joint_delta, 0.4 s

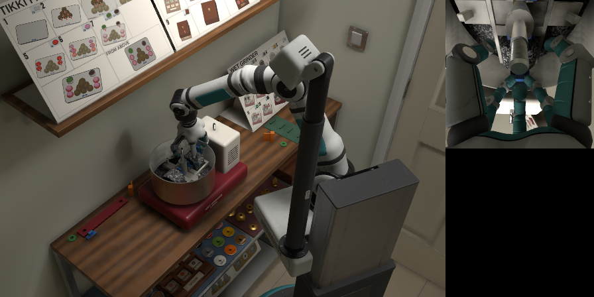R joints -43 20 104 -17 59 71, 477 301 1047, 15 -21 -97, 93 -30 21, 57, tips 0 -73 147, 71 -23 146, 10 12 150, 12 -17 93, -13 -6 149. Torso joints 701. Base. Camera -821 722 2286, 68 -28 -68, -37 -93 0

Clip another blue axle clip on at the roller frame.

R500501507498491503485t500500500i500500500m492493495r500500500l510506495 B500500500
